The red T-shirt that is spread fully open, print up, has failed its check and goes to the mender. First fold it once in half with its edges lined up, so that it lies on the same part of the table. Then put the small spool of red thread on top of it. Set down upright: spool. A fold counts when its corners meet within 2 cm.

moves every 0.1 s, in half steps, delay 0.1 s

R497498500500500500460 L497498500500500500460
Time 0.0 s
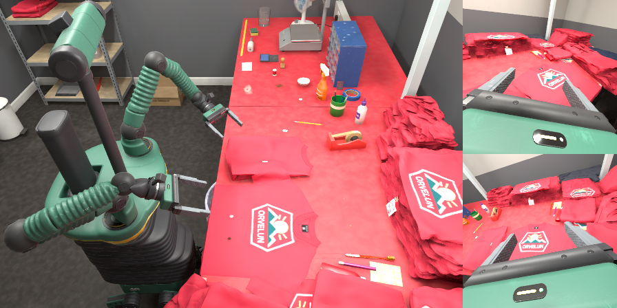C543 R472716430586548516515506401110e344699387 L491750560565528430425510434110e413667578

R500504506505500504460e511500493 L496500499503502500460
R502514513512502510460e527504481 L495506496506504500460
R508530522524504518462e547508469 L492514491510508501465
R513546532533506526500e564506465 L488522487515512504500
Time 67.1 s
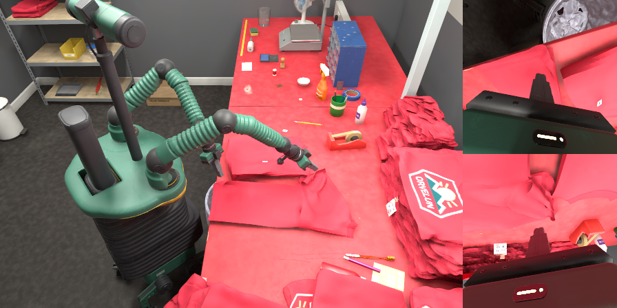C543 R589792533564574519473499596000e485692503 L474797531527594481555501583000e417685594

R503552469501500496500 L489548473505468507500
R500558484502500494500 L489556488505472507500e532538459
R496558502 L490558505503480503500e528540482
R490552521500500497500 L490554521502486501500e521536500
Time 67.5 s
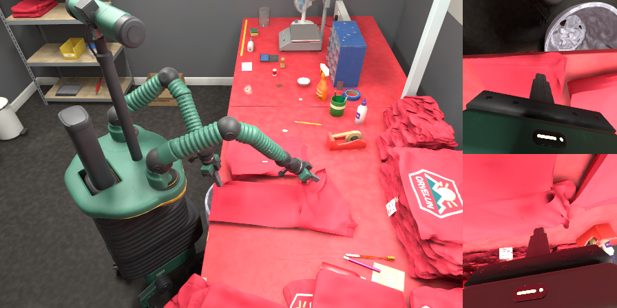C543 R590803526567572519473499596000e489699502 L473807525525596491534500594000e423689581

R478530539 L489532543e505512512
R468508554 L490510562500498500500
R462496560499502502500 L488498571
R462492560497502503500 L487494568498502499500
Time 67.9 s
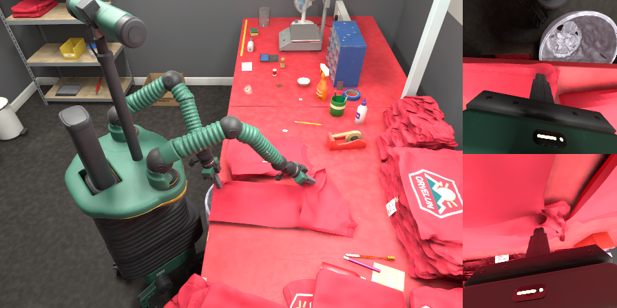C543 R587812533567571520472499596000e489703512 L471815533525597493528500596000e425691583

R469482552497500503500 L491484560498510496500
R478468539 L493472546498518493500
R488450521 L495452530496524492500
R495436509 L500438516496528492500
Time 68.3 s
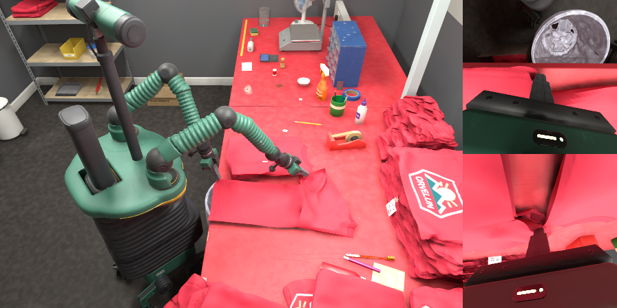C543 R581809544566573518473500596000e484699522 L470812546527596490535500594000e419686591

R500438500500500503500 L504438511496532492500
R505448497 L511446509495534493500
R511456496 L516452509494536492500
R514464496499500502500 L519456508494536492500
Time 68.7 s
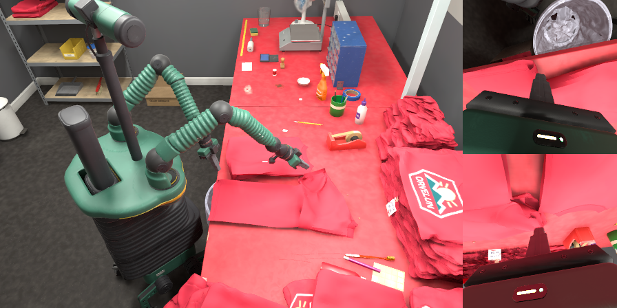C543 R581797545565573519473500596000e482692518 L471800548529594481555500584000e411681601

R513466498499500504500 L519458508492536494500
R511468496 L519458508492534494500
R510470495 L515462507494530495500
R505474497499500502500 L510470506495524496500
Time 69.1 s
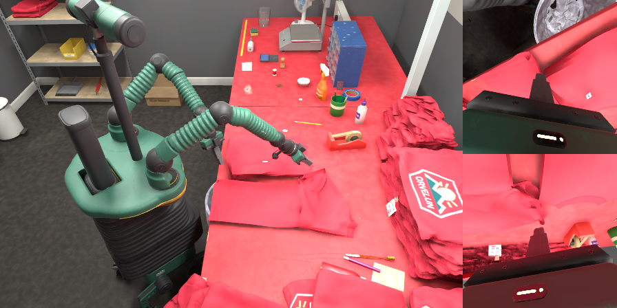C543 R584791544564575518473500596000e482690513 L475791550527591469574500567000e407688616

R501484498 L505482504497512497500
R500492500
hold
L497498497
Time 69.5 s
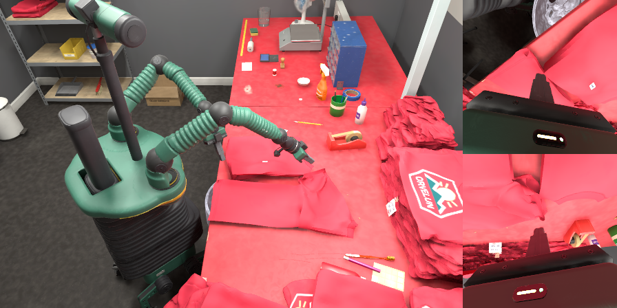C543 R585788544563576517473500596000e482689512 L477788551526590465581500559000e405692621

hold
hold
hold
R497498500
hold
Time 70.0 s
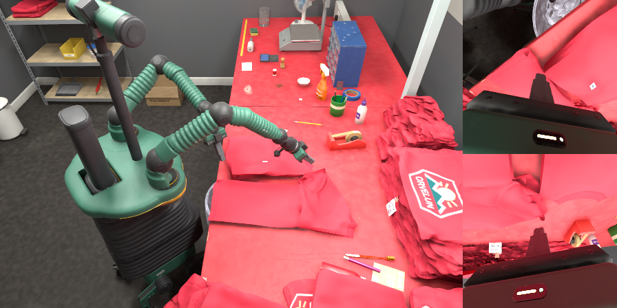C543 R585788543563576518473500596000e482689512 L477788551526590465581500559000e406692621

hold
hold
R500498503501500498540 L496502499500494500540
R506502505503500497540 L494506498502488501540
R512506508501500496540 L492510494503480503540e508480475
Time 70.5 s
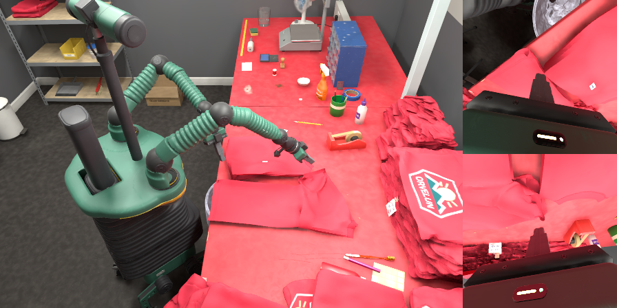C543 R585788544563575518473500596005e482689512 L477788551526590465580500560004e406691620

R515508510501500493529 L492512491503472505537
R517508514501500493500 L488512490503468505500
R520506514501500493500 L488510490505468504500
R518506513502500491500 L486510491505468504500
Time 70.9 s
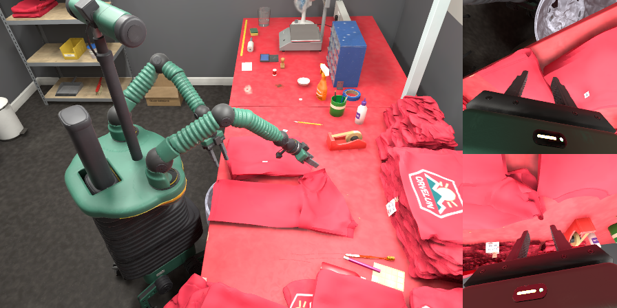C543 R589790546566573519473500596048e484693514 L476791549529592472568501574056e407685612

R518506513502500491500 L488510490503468505500
R518508513502500494500 L488512490503466505500
R519508511502500494500 L488514492503466505500
R519512511502500491500 L489516491503468505500
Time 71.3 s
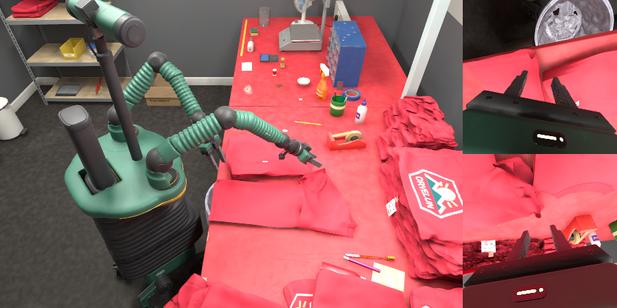C543 R594793548569569520473500596048e485699517 L474794547531593482548501588056e409678599

R521516512502500491500 L489518491503468505500e516500456
R521520515502500491500 L488524492503466505500e521508457
R522526511501500493500 L490532494503468505500
R521536510501500493500 L494542495503470505500
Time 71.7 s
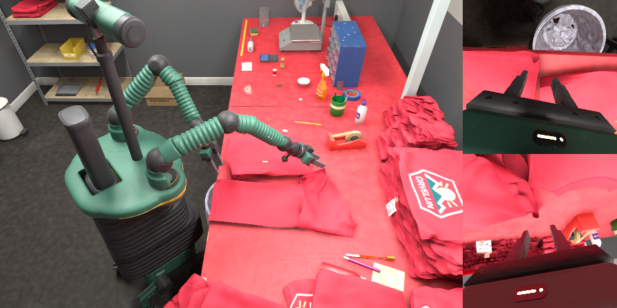C543 R599797551573565521473500596048e487706520 L472799545531595491526501597056e412677589

R520542507502500494500 L497550495502474504500
R515538504 L500546497500480503500
R509530502501500496500 L501536498500488503500
R503522503 L501528498502492501500
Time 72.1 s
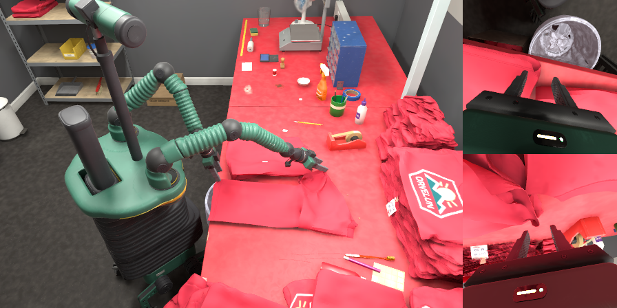C543 R603806552575563521473500596048e490717521 L472809544528596498507500600056e418682582

R502518504 L500522500500494500500
R500508500 L499512502
R498500499
hold
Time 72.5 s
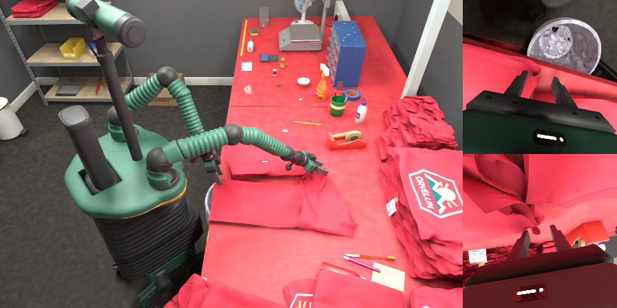C543 R605811553576562522473500596048e491723522 L472814544527596499502500600056e421686580

hold
hold
R497496500500500500460 L497498500500500500460
R497496500500500500460 L497498500500500500460
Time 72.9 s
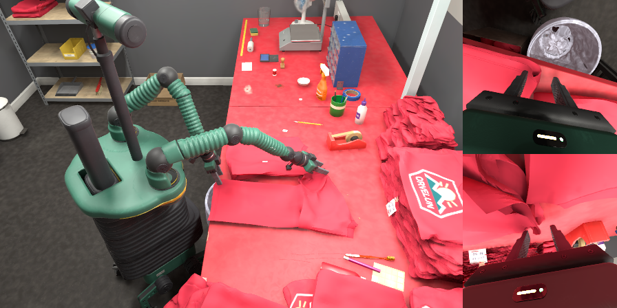C543 R605810553576562522473500596048e491723522 L472814544528596499503500600056e421686579

R496496499500500500460 L497496500500500500460
R496496499500500500466 L497496500500500500462
hold
hold
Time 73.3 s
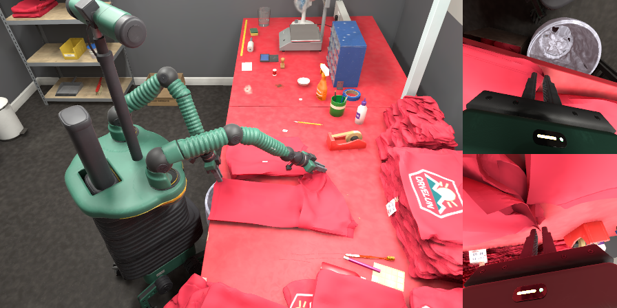C543 R605811553576562522473500596006e491723522 L472814544527596499502500600009e421686580

hold
hold
hold
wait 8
R497478495500500497500 L498484496500506497500
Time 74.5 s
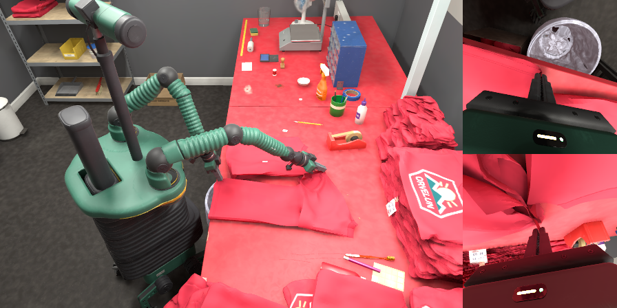C543 R605811553576562522473500596003e491723522 L472814544527596499503500600002e421686580

R495458488 L499466489501512496500
R491434479501502496500 L499444483500522494500e479474519
R489418470 L498430477498528493500e471468528
R488408464501502496500 L499422473498532490500e467466527
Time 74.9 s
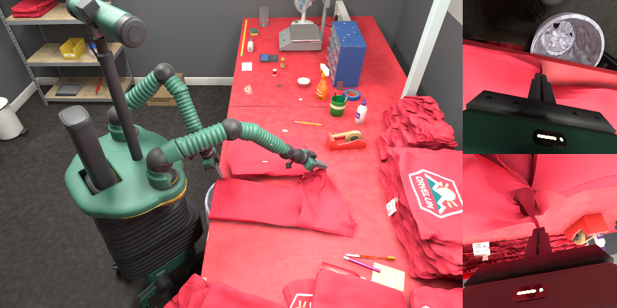C543 R604802549577560521473500596003e490715521 L473806541530595496514500599002e419682581

R488408461 L499424467498534490500
R488414458501504498500 L500428463498534490500
R489420457501504498500 L499434460495534490500
R489426457500504497500 L499440455493536489500
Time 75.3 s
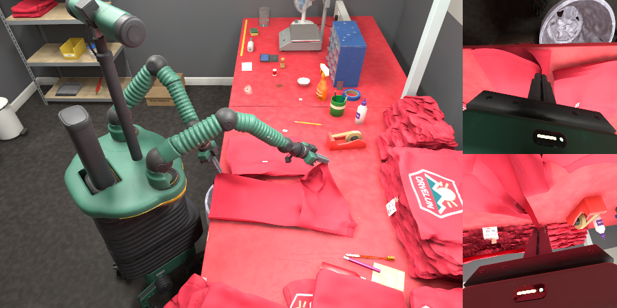C543 R602784541579558520476500597003e486699516 L473791534535593487537499593002e411675585

R491428455 L499442452493536489500
R490432453501504498500 L497446451492534488500
R489436451501504498500 L497450448491534489500
R487440450500504497500 L498454446491534489500
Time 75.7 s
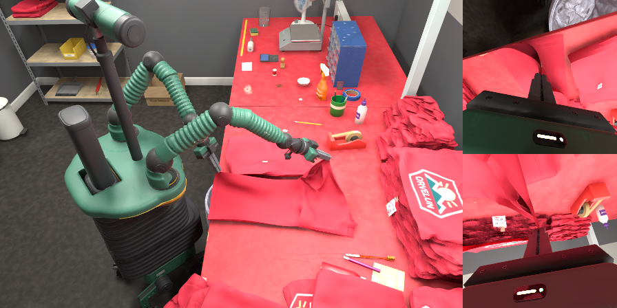C543 R600770531580557518478500598003e482688509 L473780524537589473559500580002e407672590

R489440448 L498454446491534489500
R487440447500504497500 L498456446489534491500
R487440447501504496500 L498458446489534491500
R487444447501504496500 L497462445488534492500e530550539
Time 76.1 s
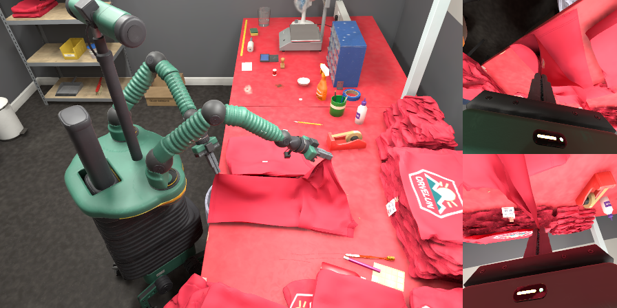C543 R598758520582555516481500598003e477679501 L473771513534585459577500563002e408676596

R487446444 L495464444488534492500e534558534
R487448442501504496500 L495468441487532494500
R488450437501504496500 L496470436487532494500
R486454430501504496500 L495474428487534494500
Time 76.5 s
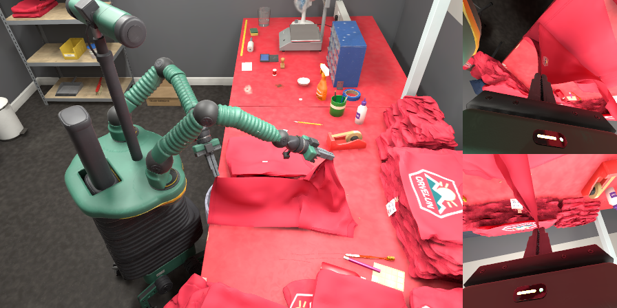C543 R596748508584552514483500599003e471673492 L473764500526579445590500543002e415686602

R485456422500504497500 L493478421487534494500
R485460419500504497500 L494484417488532495500
R486464420501504498500 L493486418490530497500
R490472437501504498500 L495490435491522498500
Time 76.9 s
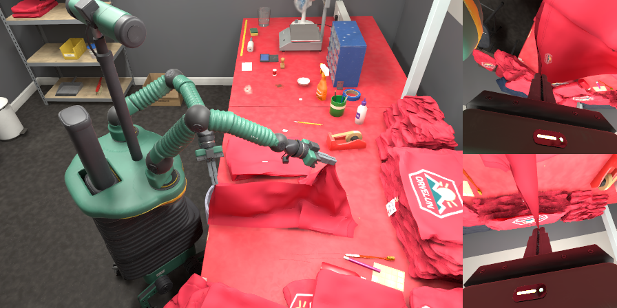C543 R593739492585551511486500599003e465670480 L472760484513573433598500520002e424699599

R492480457 L495492456493516499500
R494488479500502497500 L496494481
hold
hold
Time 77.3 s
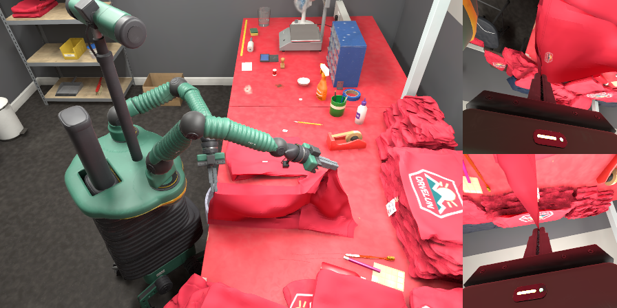C543 R592737484586550510488500599003e462670472 L472759475507571430599500510002e429706592

hold
hold
R497496500
hold
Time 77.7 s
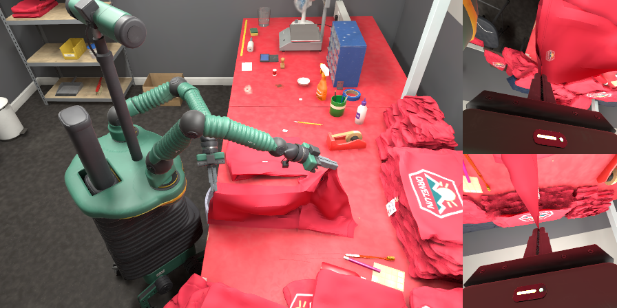C543 R592737484586550510488500599003e462670473 L472759476507571430599500510002e429706593

hold
hold
hold
hold
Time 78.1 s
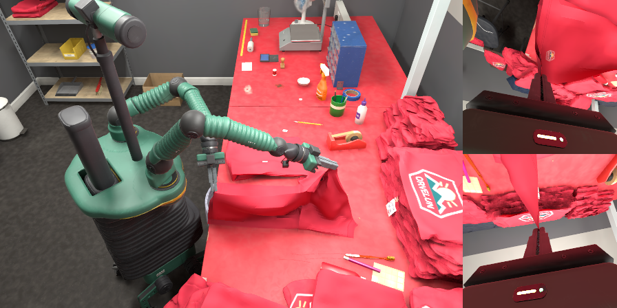C543 R592737484586550510488500599003e462670473 L472759476507571430599500510002e429706593

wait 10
Le505512497
Le508526499
R497498503 L497498503e509532502
R498506514 L498504512501496498500e500506506
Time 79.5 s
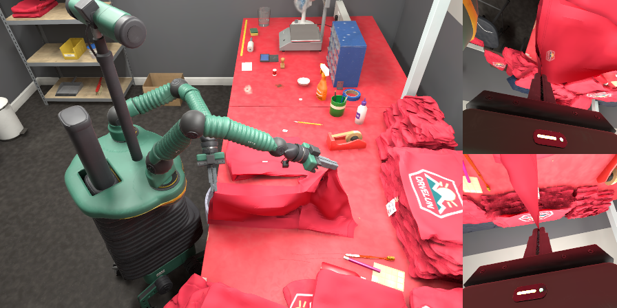C543 R592737484586550510488500599003e462670473 L472759476507571430599500510002e430708593

R501518530499498502500 L498512521503490500500e492484512
R504534548500498503500 L497522537507482501500e486474520
R507546563500498503500 L497528550509476502500e479466524
R509554573499496502500 L499534560509474502500
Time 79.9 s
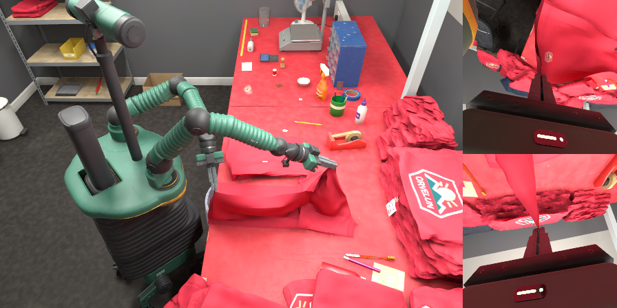C543 R594743491585551512487500599003e465670477 L472763481514573433598500520002e428707596

R509556576499496502500 L500536562510472503500
R509560576499496502500 L500538562512470505500
R509558573500496503500 L498538561512468505500
R507558566499496504500 L498540556512468505500
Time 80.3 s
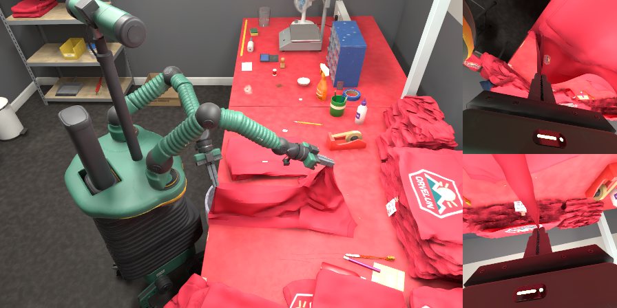C543 R596756507584552514483500599003e473675491 L473772494525578442592500540002e422696600

R506556558497496503500 L497538550513468506500
R504554551499496502500 L498536546512468508500e484460466
R504550548499496502500 L497534544512468508500e489470467
R502548544500496503500 L496534541512468508500
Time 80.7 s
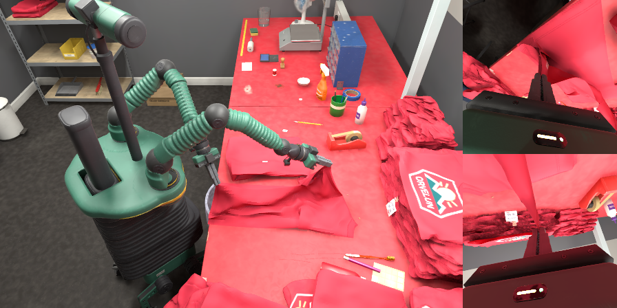C543 R598769519582555517480500598003e479682500 L473780505533583455580500560002e417685595

R502546541500496503500 L496534539511468509500
R502546538500496503500 L496534539509468511500
R503548539499496502500 L496534539509468511500
R503546539499496502500 L496536541508466509500
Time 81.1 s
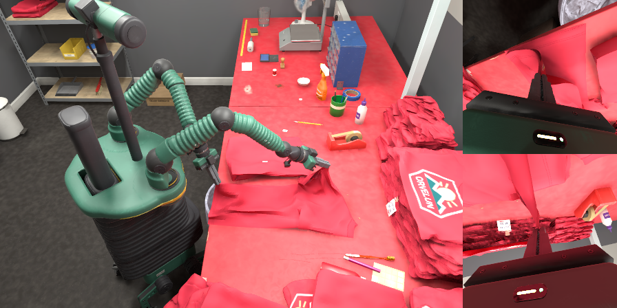C543 R600779528580557519477500597003e484690505 L473788513536588470564501577002e416681589

R502544538499498502500 L496536541508466509500
R502542535499498504500 L495536540507468511500
R500542537499498504500 L495536540505468510500e518518491
R502542535499496504500 L496538539505468510500e518520494
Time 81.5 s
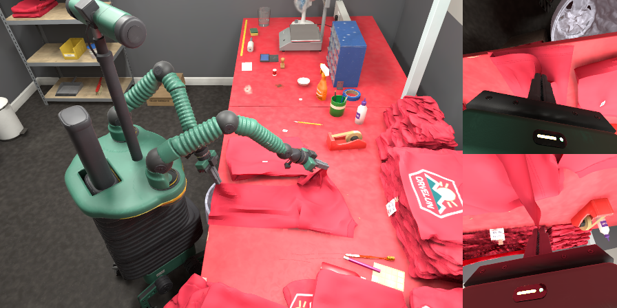C543 R601790536578559520475500597003e487698511 L472796521535592483544501590002e417682584

R501540533 L497538537505468510500e518522494
R501538530499498502500 L496534536502468510500
R500532528499498502500 L494530532504472508500
R498524521 L497522526503478505500
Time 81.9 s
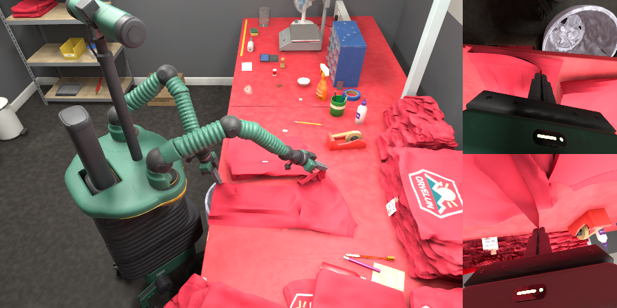C543 R602799543577561521473500596003e489707515 L472804529531595492522501598002e421686583

R498514514499500502500 L499514517502486504500
R498504509 L495506509500492503500
R497498503
L497498500
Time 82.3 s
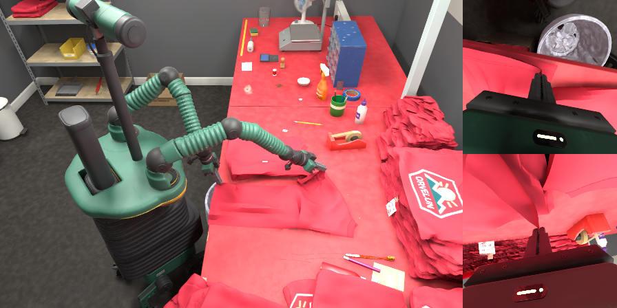C543 R602802545576562521473500596003e490711517 L472807532529596496513500599002e422688583

hold
hold
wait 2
R495508509 L496504507500498500500
R495520519 L494514513502496501500
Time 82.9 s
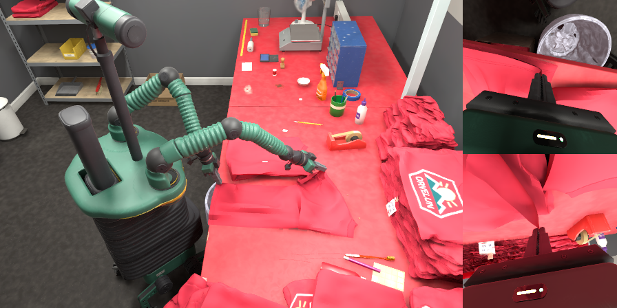C543 R602802545576562521473500596003e490711517 L472808532529596496513500599002e422688583

R495524522 L494518516500494503500
R496522520 L496518515499494502500
R496518517 L494516513500496500500
R494516516 L494512510500496500500
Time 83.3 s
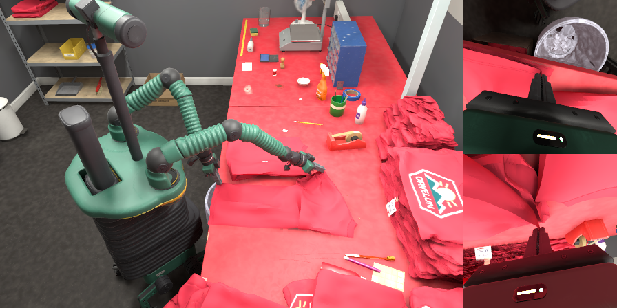C543 R602808550576562521473500596003e490716521 L472812535528596497509500600002e423689583

R497506510501498498500 L495506506
R496500505 L496500505
hold
hold
